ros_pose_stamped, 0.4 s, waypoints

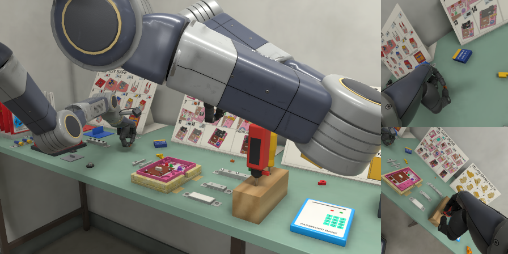R 406 -171 241, 0 0 -100, 99 17 0, 4, tips 18 33 106, 18 61 108, 6 44 74, -10 40 66, -21 39 59. L 663 359 20, 10 4 -99, -94 -33 -11, 2, tips 18 -34 107, 18 -57 108, 7 -45 63, -10 -43 56, -22 -42 51. Base. Camera -206 -532 428, 79 55 -27, 57 -82 -1
right_pose: {position: {x: 0.4063, y: -0.1710, z: 0.2409}, orientation: {x: 0.644, y: 0.765, z: 0.001, w: 0.000}}
right_gripper: {position: 0.0044}
right_thumb: {thumb_x: 0.0179, thumb_y: 0.0329, thumb_z: 0.1063}
right_index: {index_x: 0.0179, index_y: 0.0610, index_z: 0.1082}
right_middle: {middle_x: 0.0065, middle_y: 0.0436, middle_z: 0.0742}
right_ring: {ring_x: -0.0099, ring_y: 0.0401, ring_z: 0.0660}
right_little: {little_x: -0.0215, little_y: 0.0388, little_z: 0.0593}
left_pose: {position: {x: 0.6627, y: 0.3594, z: 0.0197}, orientation: {x: -0.814, y: 0.579, z: -0.031, w: 0.044}}
left_gripper: {position: 0.0023}
left_thumb: {thumb_x: 0.0175, thumb_y: -0.0336, thumb_z: 0.1065}
left_index: {index_x: 0.0184, index_y: -0.0572, index_z: 0.1080}
left_middle: {middle_x: 0.0066, middle_y: -0.0447, middle_z: 0.0626}
left_ring: {ring_x: -0.0100, ring_y: -0.0435, ring_z: 0.0555}
left_little: {little_x: -0.0219, little_y: -0.0418, little_z: 0.0505}
base: {forward: 0.0000, left: 0.0000, turn_left: 0.000}

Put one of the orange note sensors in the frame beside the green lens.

right_pose: {position: {x: 0.4065, y: -0.1717, z: 0.2409}, orientation: {x: 0.644, y: 0.765, z: 0.001, w: 0.000}}
right_gripper: {position: 0.0045}
right_thumb: {thumb_x: 0.0180, thumb_y: 0.0322, thumb_z: 0.1063}
right_index: {index_x: 0.0186, index_y: 0.0609, index_z: 0.1082}
right_middle: {middle_x: 0.0064, middle_y: 0.0438, middle_z: 0.0737}
right_ring: {ring_x: -0.0100, ring_y: 0.0407, ring_z: 0.0655}
right_little: {little_x: -0.0212, little_y: 0.0389, little_z: 0.0593}
left_pose: {position: {x: 0.6591, y: 0.3452, z: 0.0643}, orientation: {x: -0.766, y: 0.641, z: -0.028, w: 0.038}}
left_gripper: {position: 0.0000}
left_thumb: {thumb_x: 0.0185, thumb_y: -0.0399, thumb_z: 0.1037}
left_index: {index_x: 0.0196, index_y: -0.0504, index_z: 0.1045}
left_middle: {middle_x: 0.0066, middle_y: -0.0444, middle_z: 0.0634}
left_ring: {ring_x: -0.0101, ring_y: -0.0437, ring_z: 0.0554}
left_little: {little_x: -0.0215, little_y: -0.0419, little_z: 0.0505}
base: {forward: -0.0003, left: 0.0000, turn_left: 0.000}
